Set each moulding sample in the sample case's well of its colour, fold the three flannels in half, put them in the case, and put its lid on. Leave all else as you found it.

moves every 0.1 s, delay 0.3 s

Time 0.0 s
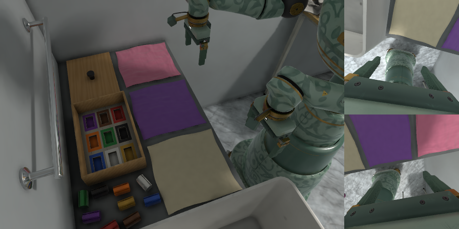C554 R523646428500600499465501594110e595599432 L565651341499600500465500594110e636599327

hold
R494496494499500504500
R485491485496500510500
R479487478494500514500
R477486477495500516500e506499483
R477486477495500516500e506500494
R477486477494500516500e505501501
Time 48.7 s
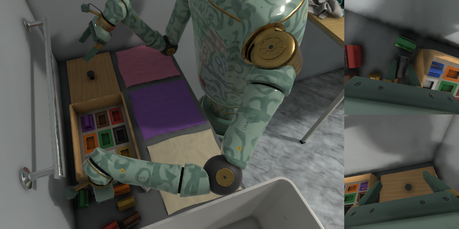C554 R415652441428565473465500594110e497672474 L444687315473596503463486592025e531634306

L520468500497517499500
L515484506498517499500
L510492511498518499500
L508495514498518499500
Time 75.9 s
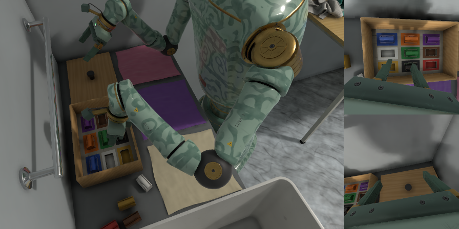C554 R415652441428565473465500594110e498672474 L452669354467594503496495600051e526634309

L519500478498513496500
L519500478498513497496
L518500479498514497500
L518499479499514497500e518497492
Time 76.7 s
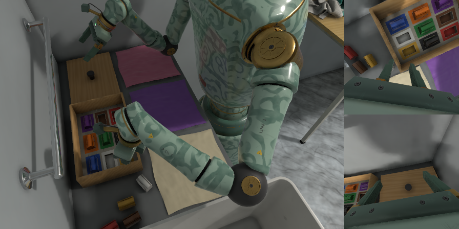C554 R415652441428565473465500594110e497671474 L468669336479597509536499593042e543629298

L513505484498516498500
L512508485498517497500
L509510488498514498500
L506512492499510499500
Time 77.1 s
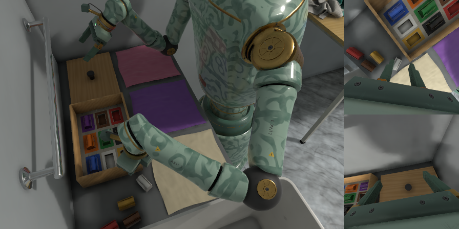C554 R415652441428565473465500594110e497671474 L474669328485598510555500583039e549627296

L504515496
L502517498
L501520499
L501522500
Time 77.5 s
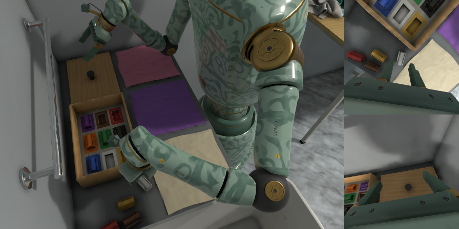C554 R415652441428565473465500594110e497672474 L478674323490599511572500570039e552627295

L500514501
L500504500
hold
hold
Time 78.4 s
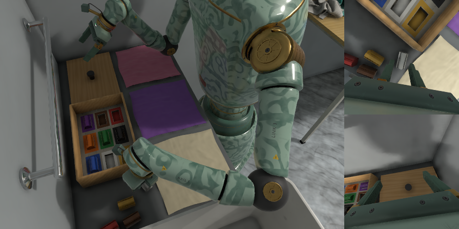C554 R415652441428565473465500594110e497671474 L478684322490599510572500569039e554632297

L499512502
L500507501
L500504500
L500503500
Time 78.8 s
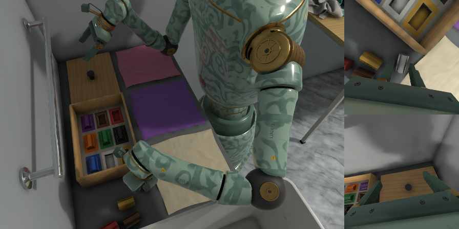C554 R415652441428565473465500594110e497671474 L478689323490599510572500569039e553634298

hold
hold
L500500501500500500496
hold
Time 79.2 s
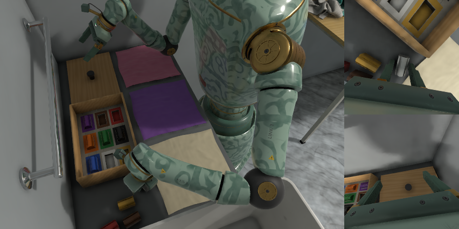C554 R415652441428565473465500594110e497671474 L477692323490599510572500569039e553636299

hold
hold
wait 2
L500499500500500500496
hold
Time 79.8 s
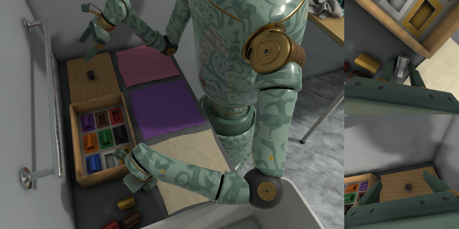C554 R415652441428565473465500594110e497671474 L477692323490599510572500569035e553636299

L501499500500500500496
hold
L500500500500500500496
L500500500
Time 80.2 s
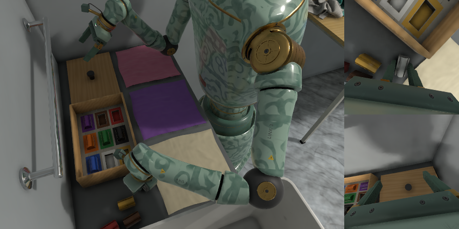C554 R415652441428565473465500594110e497671474 L477692323490599510572500569027e553636299

L500500500499500500496
hold
L500500500500500500496
hold
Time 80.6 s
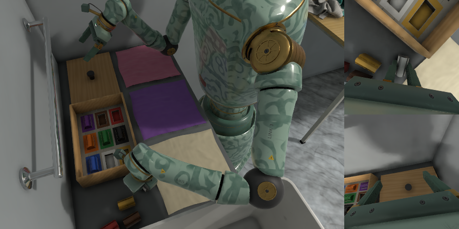C554 R415652441428565473465500594110e497671474 L477692323490599510572500569025e553636299

hold
L501485499
L501470498
L499458499
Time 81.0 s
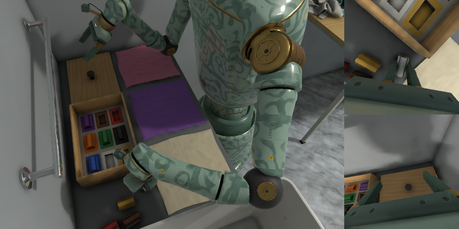C554 R415652441428565473465500594110e497672474 L477692323490599510572500569025e553636299

L496455500
L493462501500501500500
L489473505500503500500
L481483516500508500500
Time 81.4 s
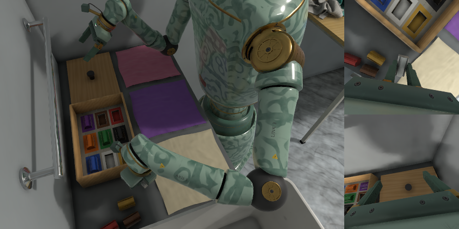C554 R415652441428564473465500594110e497671474 L477676322490599510572500570025e551628296

L473489526500513500500e463506514
L468495531500516500500
L467500531500517501500
L467505530499516502500
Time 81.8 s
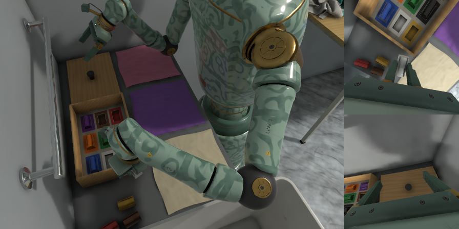C554 R415652441428565473465500594110e498671474 L470668327491599511578500563025e545626296

L469509528499515503500
L475513518499511503500
L483516507499507502500
L489520501500505501500
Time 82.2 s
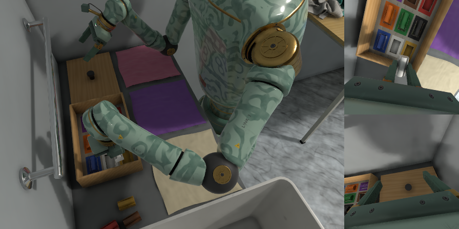C554 R415652441428565473465500594110e497672474 L456669340493599512591501542025e527629306

L492523498501503501500
L494526498501502500500
L496526499
L498516499
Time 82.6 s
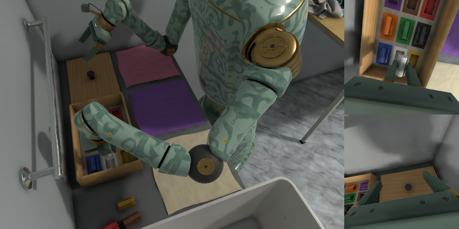C554 R415652441428565473465500594110e497672474 L449676344493599513595503532025e520634313

L500505499500500500500
hold
hold
hold
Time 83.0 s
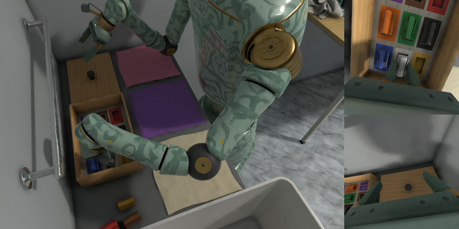C554 R415652441428565473465500594110e497672474 L447685343493599513595502531025e520638317

L500502500
L500504500501500499500
L500504500
L500504500
L501504500
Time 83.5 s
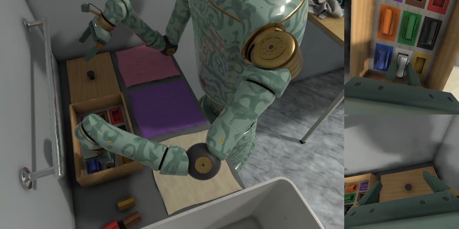C554 R415652441428565473465500594110e497672474 L447686343494599514595502530025e520638317

L501505500500500499500
L501505500
L500505501
hold
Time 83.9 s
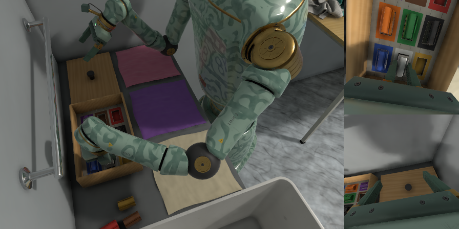C554 R415652441428565473465500594110e497672474 L447688343495599514595501530025e520639318

hold
L501499500
hold
hold
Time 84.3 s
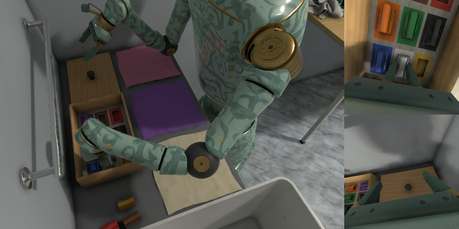C554 R415652441428565473465500594110e497672474 L447690343496599514595500530025e520640319

L500500500500500500510
L500500500500500500509
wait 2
L501498500
L501492499499500502500
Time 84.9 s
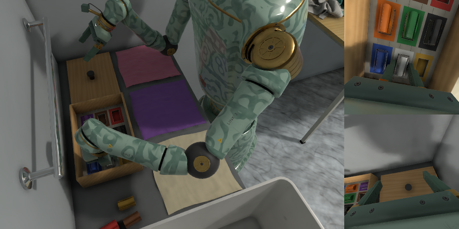C554 R415652441428565473465500594110e497672474 L447690343496599514595500530034e520640319

L501485498499500503500
L501482498498500503500
L500484498498500503500
L500490498
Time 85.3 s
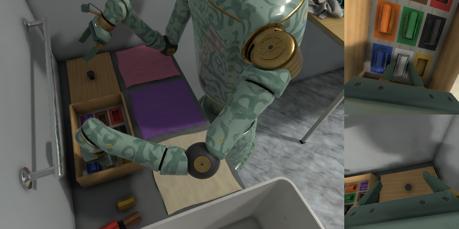C554 R415652441428565473465500594110e497672474 L447687343494599514595502530034e521639317

hold
hold
hold
L508479499498498499503e501492494
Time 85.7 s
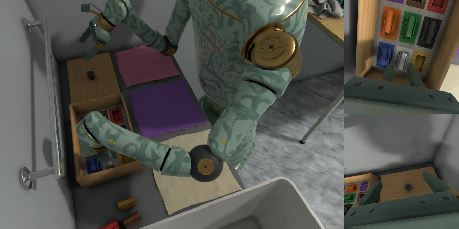C554 R415652441428565473465500594110e497672474 L447682342491599512595505530034e521637315

L515461495497497498507
L517466488496498497500
L516482481495498496508
L516492470495498495500
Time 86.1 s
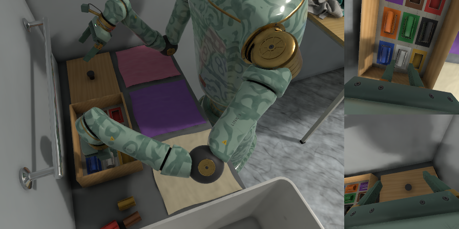C554 R415652441428565473465500594110e497672474 L449676341491599510595505532041e522636314

L519496461495498495507
L521498456495498496500
L519500456495498496505
L515508457495498497500e516502492
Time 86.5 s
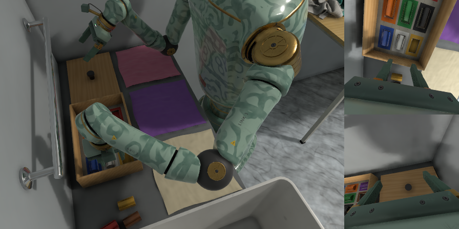C554 R415652441428565473465500594110e497672474 L456669331497600503594502535056e525628307

L512517462495499498500
L507522476
L502522490
L500523498
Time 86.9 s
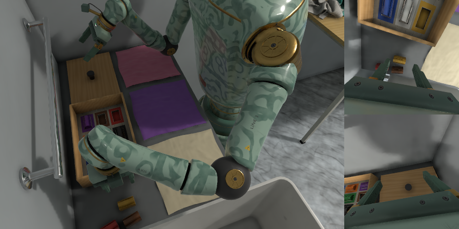C554 R415652441428565473465500594110e497672474 L464673310502600495593500537061e534628301

L500522500
L500513500
L500504500
hold
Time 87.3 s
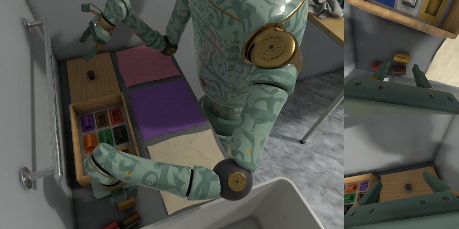C554 R415652441428565473465500594110e497672474 L465682307503600494593500537061e535631303

hold
hold
L501504500
L501509501
L501514500
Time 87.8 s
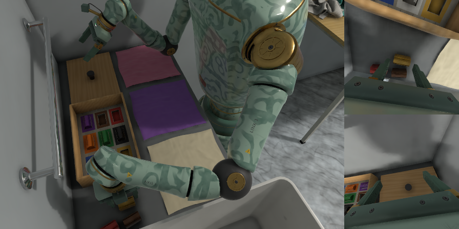C554 R415652441428565473465500594110e497672474 L464684307502600494593500537061e535633303

L501516499
L500512500500501500500
L500506500
L501504500500500500500
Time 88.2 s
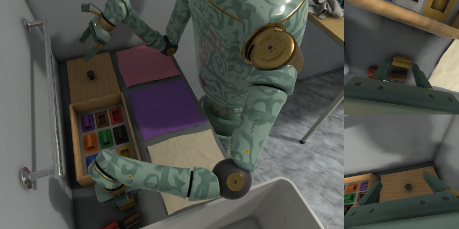C554 R415652441428565473465500594110e497672474 L465689307503600494593500537061e536635304

L501503500
L500502500
hold
hold
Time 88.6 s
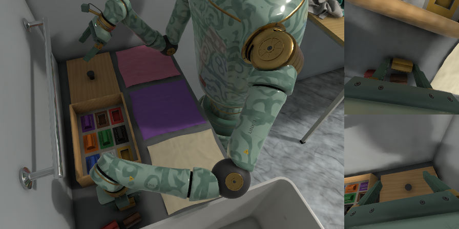C554 R415652441428565473465500594110e497672474 L465692307503600494593500537061e536636305

L501499500500500500496
hold
L500499500500500500496
hold
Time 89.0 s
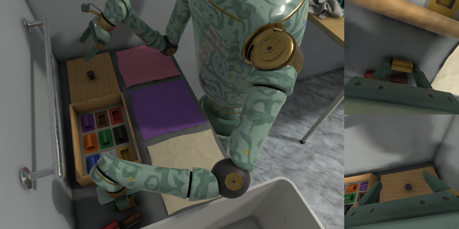C554 R415652441428565473465500594110e497672474 L465692307503600494593500537060e536637305

L500499501500500500496
hold
L501500500500500500496
hold
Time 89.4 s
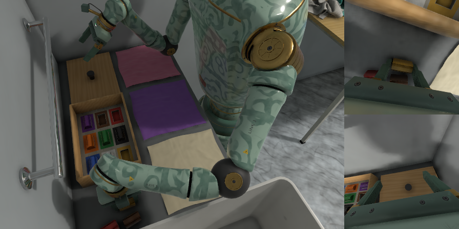C554 R415652441428565473465500594110e497672474 L465692307503600494593500537049e536636305

L501500500500500500496
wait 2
L500485501
L500470503500499500500
L501461507503493502500
L502460511506488503500
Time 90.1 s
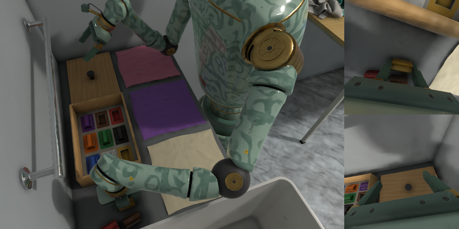C554 R415652441428565473465500594110e497672474 L465692307503600494593500537049e536637305

L502465512506485503500
L502473513506484502500
L501483515505484502500
L499490515503483502500
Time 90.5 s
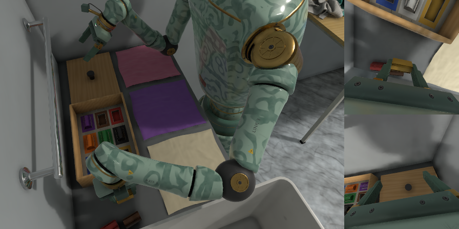C554 R415652441428564473465500594110e497672474 L465677310500600498589501545049e536630301

L498494517502483502500
L497496519502483502500
L497497519501483502500
L497497520501483502500
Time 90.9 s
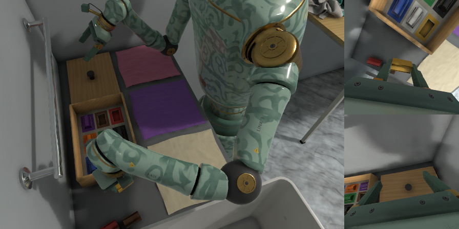C554 R415652441428565473465500594110e497672474 L465669317496600504573500568049e537625299

L497497520501483502500e495503503
L496498519501483501500
L496499519501483500500
L497499519501483500500
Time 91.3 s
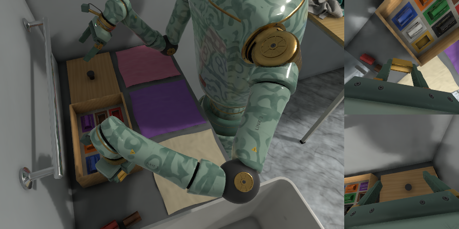C554 R415652441428565473465500594110e497672474 L464668324492600504556501583049e536625299

L497500519501483499500
L497500519501482498500
L496501519500482498500
L497502519500482498500
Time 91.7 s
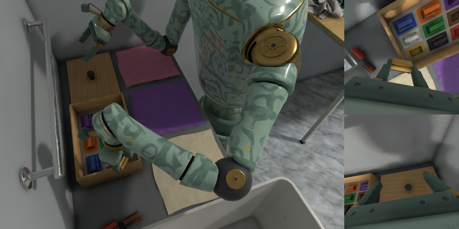C554 R415652441428565473465500594110e497672474 L462668332490599503533500595049e533625301

L497502517500482498500
L498503515500483497500
L499504512499485497500
L499506508499487497500
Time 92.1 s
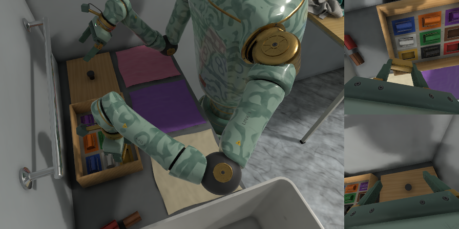C554 R415652441428565473465500594110e497672474 L460668341493600501506499600049e527624304

L499514505500489497500
L501523503501491496500e498514508
L501531502502492496500
L501534502502494496500
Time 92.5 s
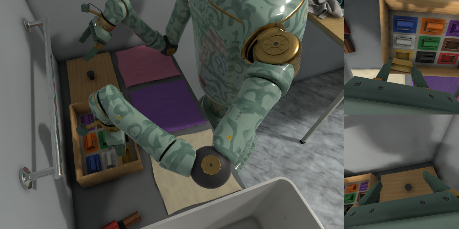C554 R415652441428565473465500594110e497672474 L460670346497600499482500598049e522623307

L501523501501497497500
hold
hold
hold
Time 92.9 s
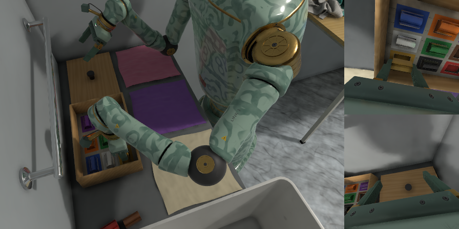C554 R415652441428565473465500594110e497672474 L460683347504600502470499596049e521630311

hold
L500502500500499500500
L500504500
L501504500
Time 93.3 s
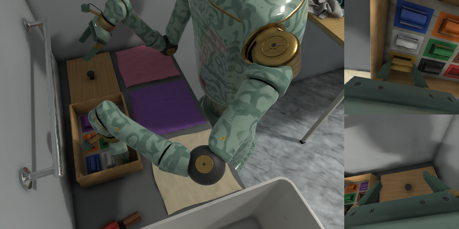C554 R415652441428565473465500594110e497672474 L460685347504600502470500595049e521630311

L501504500
L501505500
L500505501
L500505501
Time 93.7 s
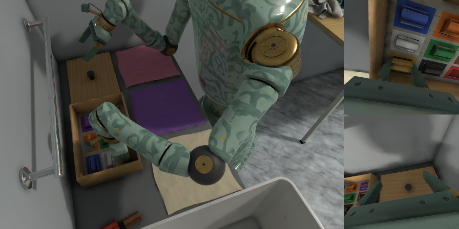C554 R415652441428565473465500594110e497672474 L460687347504600502469499595049e521631311

L500505500
hold
hold
hold
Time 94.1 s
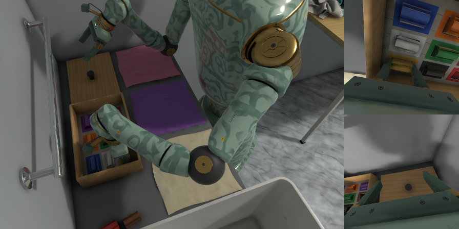C554 R415652441428565473465500594110e497672474 L460689347505600502469500595049e521632312

L501500500499499500510
hold
hold
hold
L500495500
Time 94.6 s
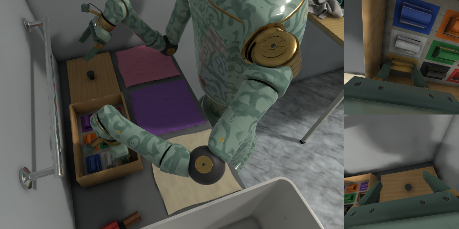C554 R415652441428565473465500594110e497672474 L460690347505600501468500595059e521633312

L500488500
L500483500
L501483500
L501487500
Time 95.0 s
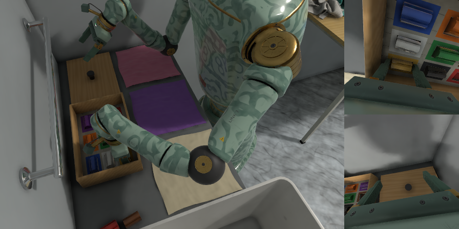C554 R415652441428565473465500594110e497672474 L460689347505600501468500595059e521632312

L501493501
hold
hold
L500500500
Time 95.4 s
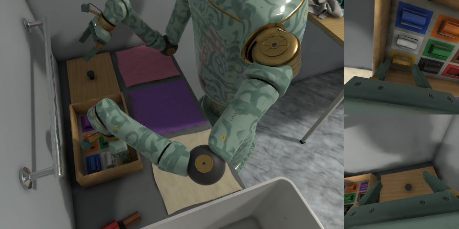C554 R415652441428565473465500594110e497672474 L460683347504600501468500595059e521629310

L500488498499500502497
L501468495497499504500
L503463490495497505496
L505475484494496506500
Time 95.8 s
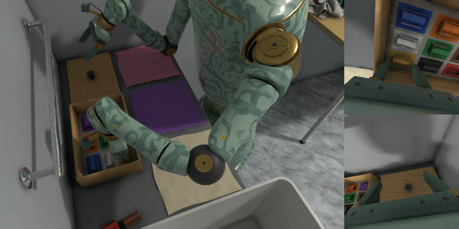C554 R415652441428565473465500594110e497672474 L460682347504600501468500595059e520628310

L507489475493496505496
L510495463493495505500e523498485
L513497456493495505496e529500483
L514498453493495504500e530498484
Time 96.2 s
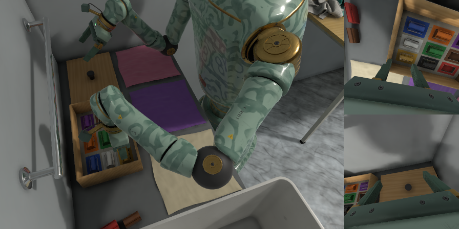C554 R415652441428565473465500594110e497672474 L462669339495600492463506593048e524620304

L513501453493495503495e528498486
L512506454493494503500
L511512457493495502500
L510516461494496501500
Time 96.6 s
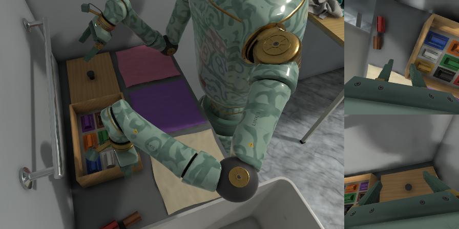C554 R415652441428564473465500594110e497672474 L466669322490598483456511589039e534620298

L508519468496497501500
L504519477497498501500
L502518484
L500518490500500500500
